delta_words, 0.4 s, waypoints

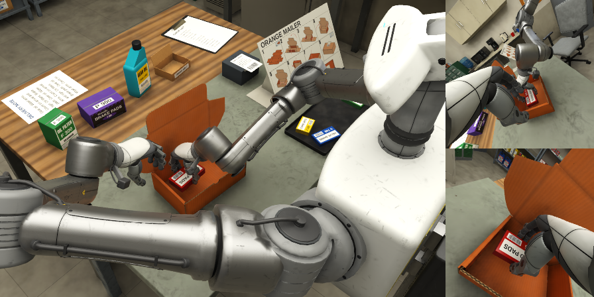R -122 1001 829, 1 100 0, -74 0 67, 53, tips 13 14 134, 26 83 136, 7 83 135, -11 47 60. L -191 820 685, 10 98 14, -57 17 -80, 44, tips 14 -21 134, 25 -81 135, 6 -81 135, -11 -81 131. Base. Camera 1087, 0 73 69, 100 1 0

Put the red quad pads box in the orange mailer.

R down 59 tipaway 0 close 15t502519497i499491499m500490498r500499500 L right 0 open 1t500500500r500500501 B500500500
